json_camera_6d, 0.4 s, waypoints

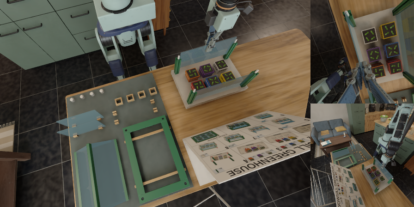R 232 -247 639, 4 38 93, 30 88 -37, 2. Base. Camera 673, -4 -37 -93
{"arm": {"position": [0.232, -0.247, 0.639], "rotation": [0.953, -0.295, 0.076, 0.302, 0.878, -0.371], "gripper": 0.002}, "base": [0.000, 0.000, 0.000]}

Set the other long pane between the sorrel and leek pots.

{"arm": {"position": [0.233, -0.234, 0.671], "rotation": [0.953, -0.295, 0.076, 0.301, 0.878, -0.373], "gripper": 0.000}, "base": [0.000, 0.000, 0.000]}
